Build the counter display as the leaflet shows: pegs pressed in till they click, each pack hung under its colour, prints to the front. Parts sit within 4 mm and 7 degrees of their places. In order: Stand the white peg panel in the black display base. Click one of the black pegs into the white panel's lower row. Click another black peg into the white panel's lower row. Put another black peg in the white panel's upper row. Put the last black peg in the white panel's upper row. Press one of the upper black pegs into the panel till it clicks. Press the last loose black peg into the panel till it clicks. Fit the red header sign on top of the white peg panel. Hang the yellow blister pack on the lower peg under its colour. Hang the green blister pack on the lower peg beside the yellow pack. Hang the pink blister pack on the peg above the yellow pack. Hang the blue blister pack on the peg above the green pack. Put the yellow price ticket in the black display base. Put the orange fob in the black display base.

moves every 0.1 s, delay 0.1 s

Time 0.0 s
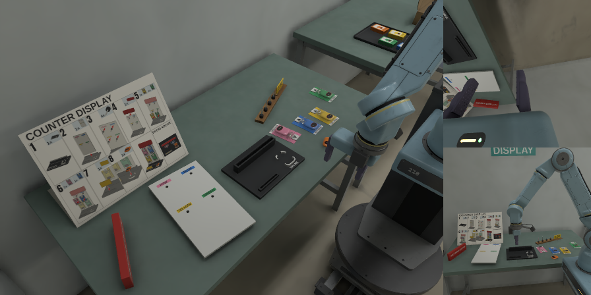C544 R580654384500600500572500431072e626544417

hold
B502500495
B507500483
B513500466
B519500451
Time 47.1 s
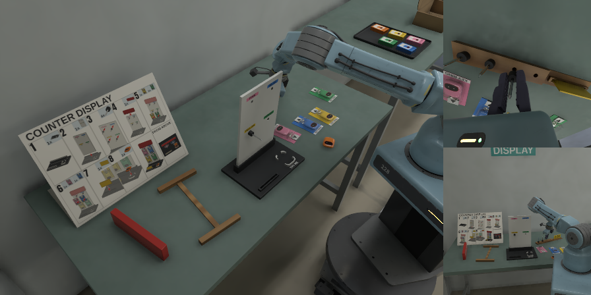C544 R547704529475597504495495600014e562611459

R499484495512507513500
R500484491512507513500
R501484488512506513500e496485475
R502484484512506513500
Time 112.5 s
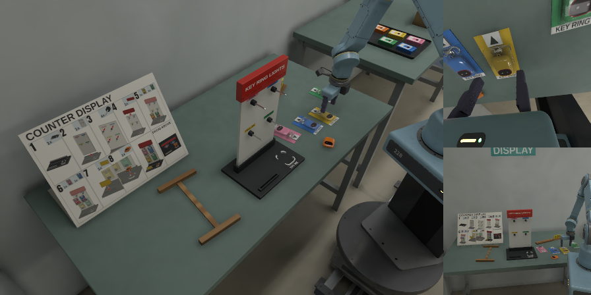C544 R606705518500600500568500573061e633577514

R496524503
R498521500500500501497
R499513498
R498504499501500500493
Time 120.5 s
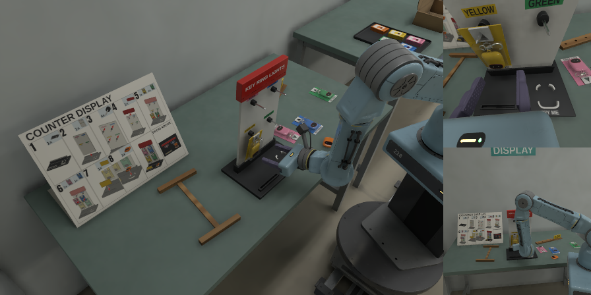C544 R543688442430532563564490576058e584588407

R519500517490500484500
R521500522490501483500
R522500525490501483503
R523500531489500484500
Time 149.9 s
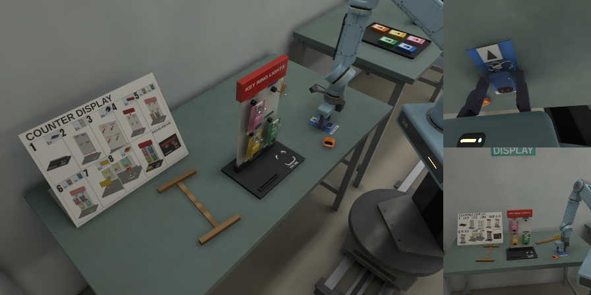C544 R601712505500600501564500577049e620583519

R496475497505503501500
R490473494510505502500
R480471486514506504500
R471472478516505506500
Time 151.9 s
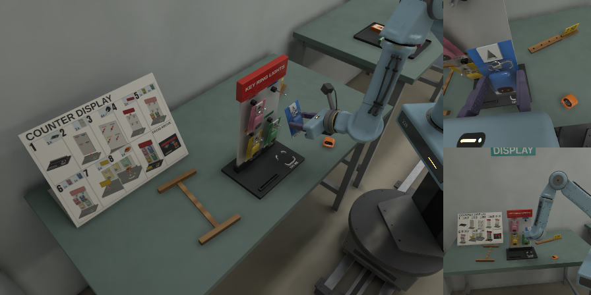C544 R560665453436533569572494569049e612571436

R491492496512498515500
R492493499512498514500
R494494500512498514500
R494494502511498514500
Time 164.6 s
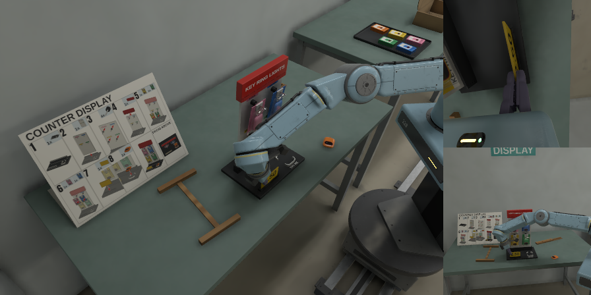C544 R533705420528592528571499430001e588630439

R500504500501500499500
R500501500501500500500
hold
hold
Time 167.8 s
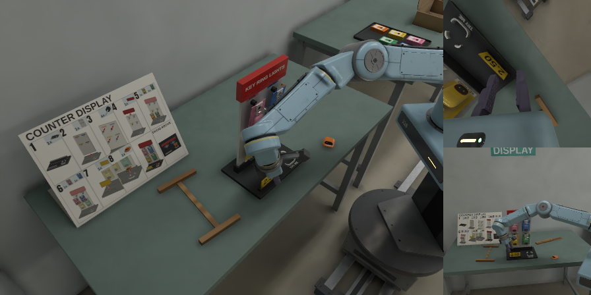C544 R543690410532594513520506402034e589610448

R521501516504519503500
R521502518505519503504e505480528
R522503521505519503500e506480527
R522503524504518503504e507479525
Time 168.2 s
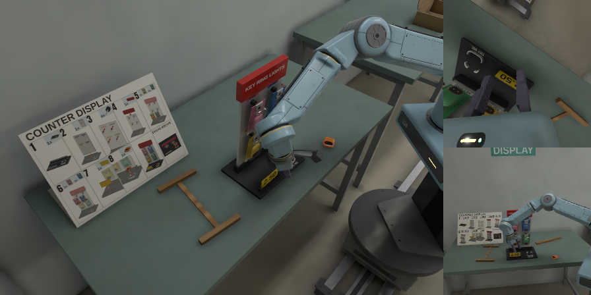C544 R552691418530595510492513401044e591601460

R523503525505518503500e508480523
R523504527505519503504
R523505528505518503500
R523505529505518503500
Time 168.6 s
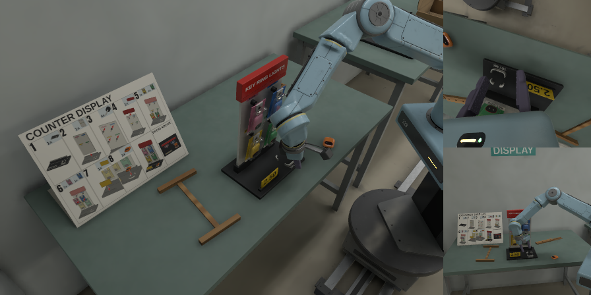C544 R562693429528596508464518409052e595592470

R523505530506518503500
R522504531506518503500
R522504531506518504500
R521504531506518504503e511486514
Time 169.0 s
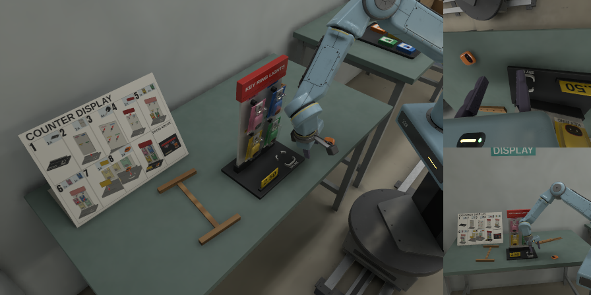C544 R571695442525596509440523424052e599584476

R520504530506518503503
R520504530506518503500
R518503527506518504500
R517503526507518504500
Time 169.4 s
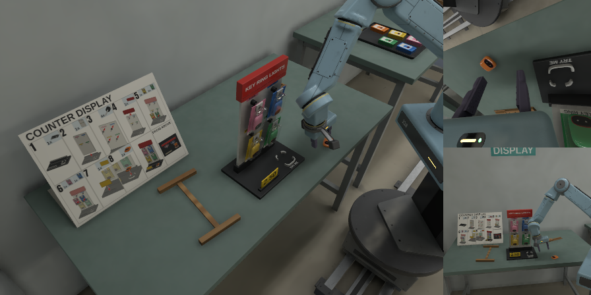C544 R580697456522597511420525445055e604579480

R515502524507517504500
R514502521507517504500
R513502520507517505500e505493497
R511503518507517505500e503494496
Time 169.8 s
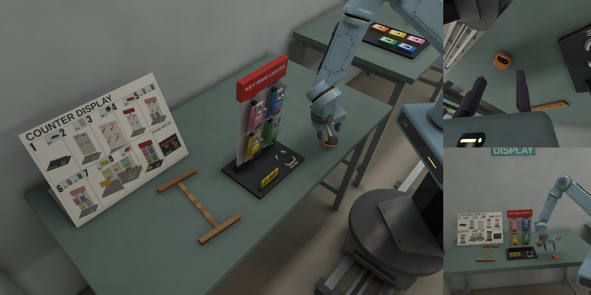C544 R586698466519597515407523471055e606575479

R510502516507518505500
R507502513507517505500
R506503510506517505500
R505503508506517505500
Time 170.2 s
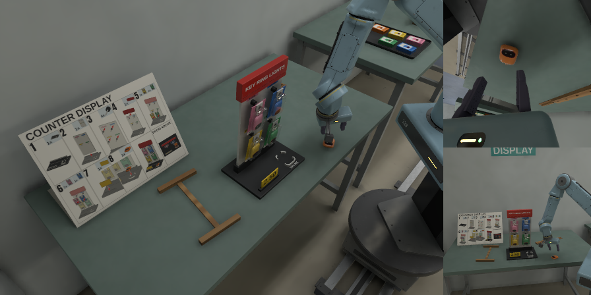C544 R590699473516596521401517498055e607573474

R504503507507517505500
R503504505507517506500
R502505504507517506500
R501505502506516506500
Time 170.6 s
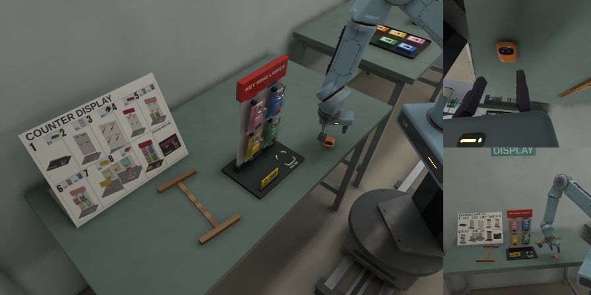C544 R591701475514596526403507525055e605574466

R500510501505512505500
R500514501503507502500
R500510500501503501500
R500503500
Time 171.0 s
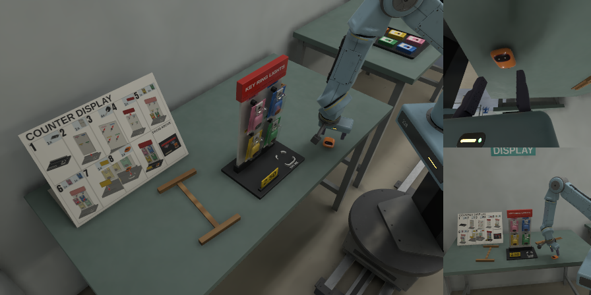C544 R591705476513595529408500540055e603578460

hold
hold
R500510501500499499495e494509491
R500518501501498499492e489518484
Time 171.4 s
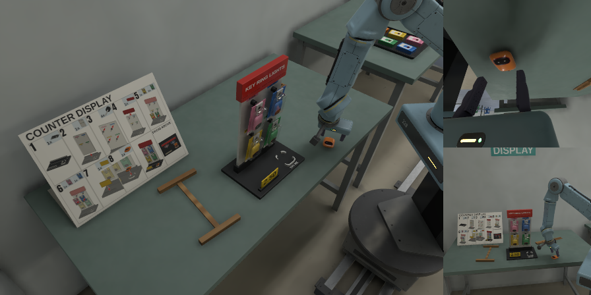C544 R591706476513595529408500540055e602579458

R500520500501498499500e489519483
R501515499500499500496e493514487
R502508499e497508490
R502502499500500500491e499502493
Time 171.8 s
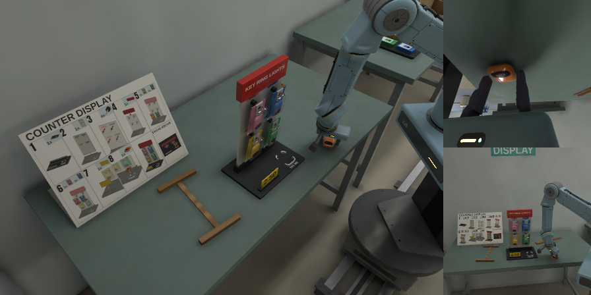C544 R591714476513594530407500538044e598585452

Re500500494
R501500499
R501500500
R501500500500500500495
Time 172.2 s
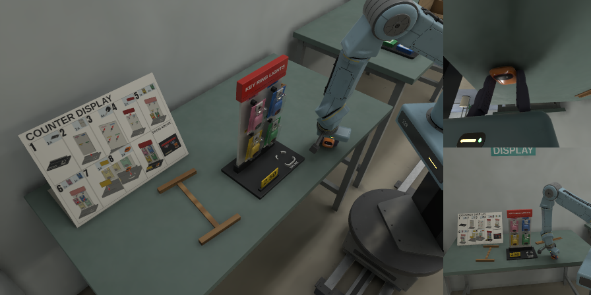C544 R592714475513594530407501538037e598585450

hold
R500500500
R500498500
R500491500
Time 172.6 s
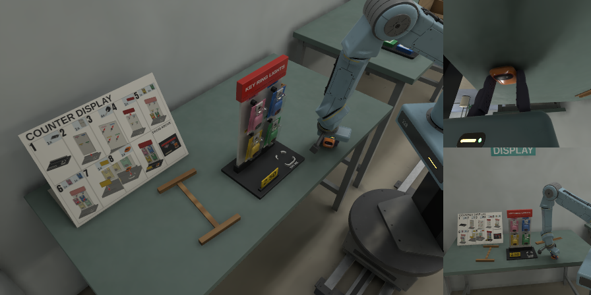C544 R592713475513594530407501538037e599585450

R499484500500499500500
R495482497500493499500
R489483494499486499500
R483487489499482499500
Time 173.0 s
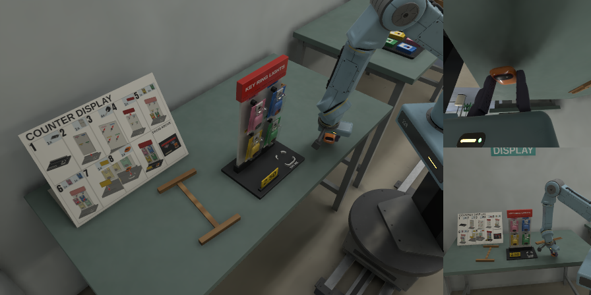C544 R590706474510595531404502528037e602579451

R478490486499481500500
R475493482499481500500
R474493481499482500500
R472494480500481500500
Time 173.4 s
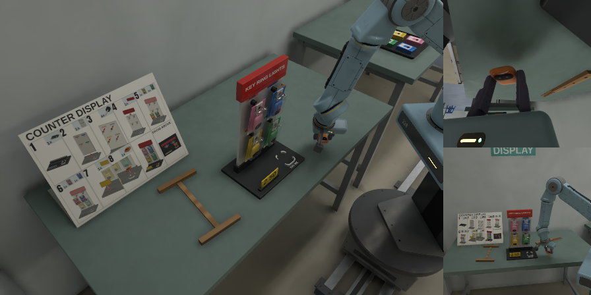C544 R580702467502595531400502500037e604576450

R472495480500481500500
R472496479500481501500e499502499
R473496480499481501500e499502501
R473497481499481500500
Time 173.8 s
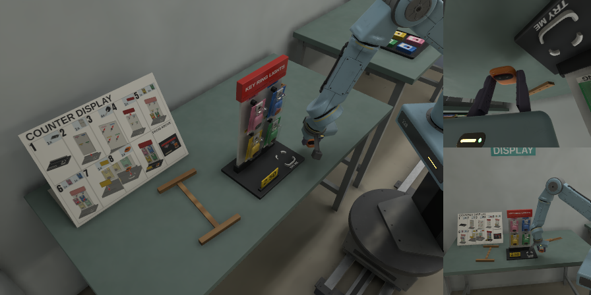C544 R568700458493595530404502472037e604577449

R474499481500481500500
R475500482500481501500
R478502484500481501500
R480505487500481501500
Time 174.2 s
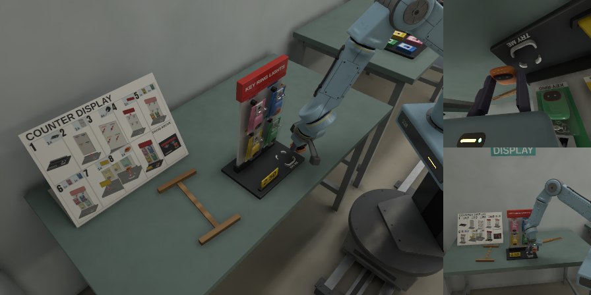C544 R558700450484595527416501445037e602580447

R481508491500482501500
R485511497500486501500
R490513503501491501500
R495509503
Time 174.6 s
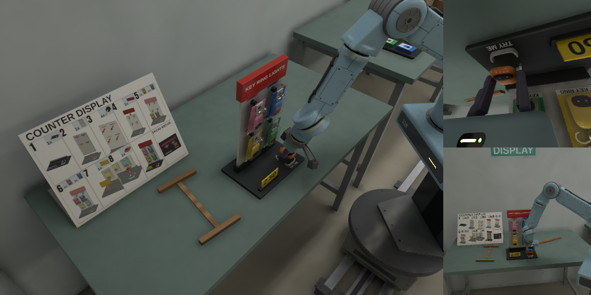C544 R551705448477595523430501429037e600584447

hold
hold
hold
R501503500498501499500
R501507500497501497500
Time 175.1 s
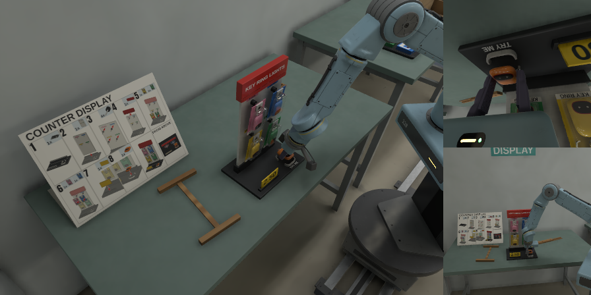C544 R551706448477595523430500428037e599585447

R501509501
R501508501
R501506499
R500505500
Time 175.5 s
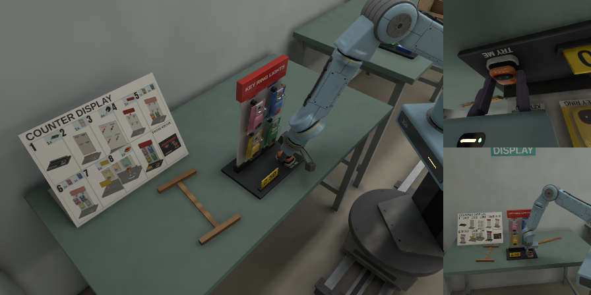C544 R551709448480596521430501429037e597588448

R499503500
R500502501
hold
R500501501
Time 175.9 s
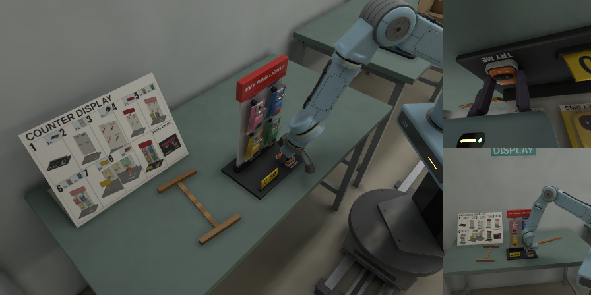C544 R551710448479596521430500429037e597589448

hold
hold
R499500500500500500510
R498499499
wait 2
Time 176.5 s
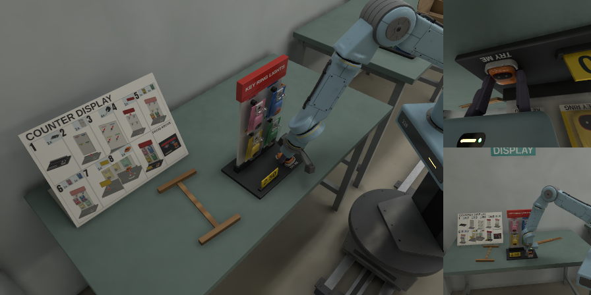C544 R551710448479596521430501429047e597589448

hold
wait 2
R502490497
R506479493500500500513
R517470482e517472494
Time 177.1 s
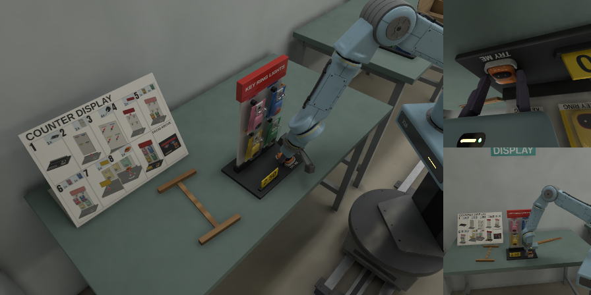C544 R551707447479596521430500429047e599585448

R526468474e522468489
R525472474
R519480480
R510491489
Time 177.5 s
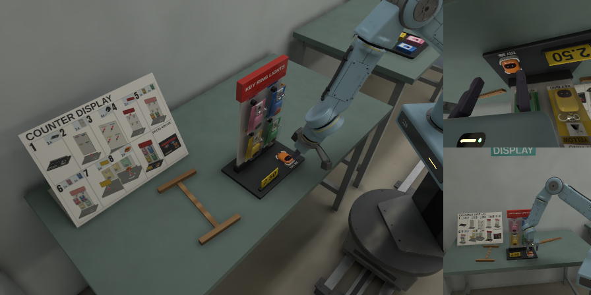C544 R561695437479595521430500429060e608574443

hold
R500500500
hold
hold
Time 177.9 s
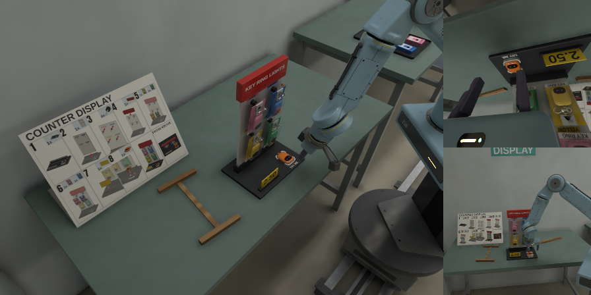C544 R563693436479596521430501429060e608573443

hold
hold
hold
hold
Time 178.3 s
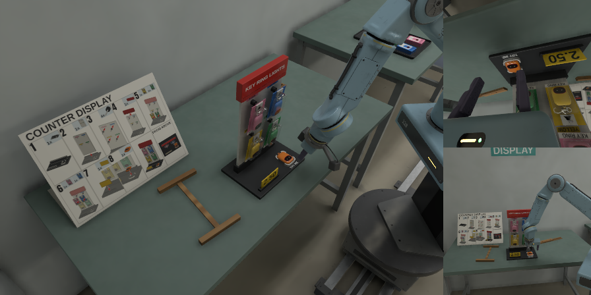C544 R563693436479596521430501429060e608573443

hold
hold
hold
hold
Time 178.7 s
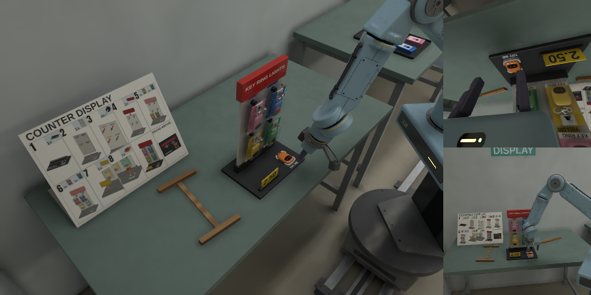C544 R563693436479596521430501429060e608573443

done
